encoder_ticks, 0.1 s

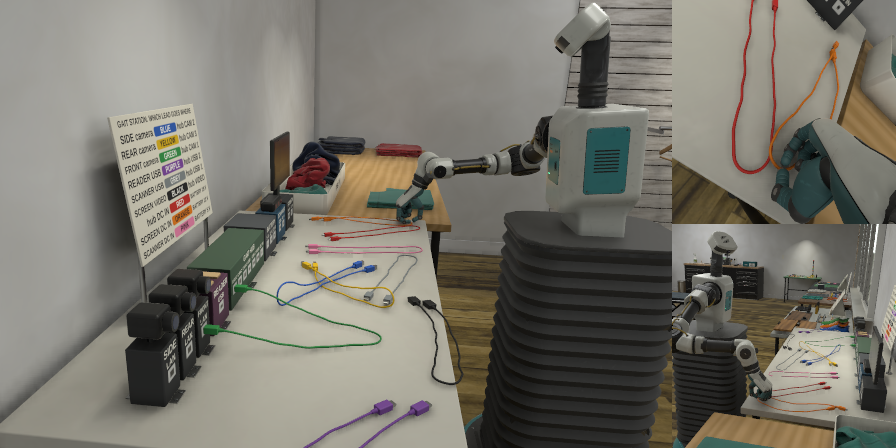R joints -6 68 108 60 -65 17, 404 -473 803, -26 -1 -97, 96 3 -26, 0, tips 18 35 106, 20 54 107, 6 43 69, -10 41 59, -22 40 54. Torso joints 284. Base. Camera 495 1336 1325, 9 -95 -28, -99 -11 2
1980,2825,3281,2725,1304,2241,0,18,35,106,20,54,107,6,43,69,-10,41,59,-22,40,54,284,0,0,2048

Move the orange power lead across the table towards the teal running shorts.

1976,2840,3286,2736,1311,2249,10,18,30,107,18,64,108,6,44,74,-10,40,65,-21,40,56,284,0,0,2048
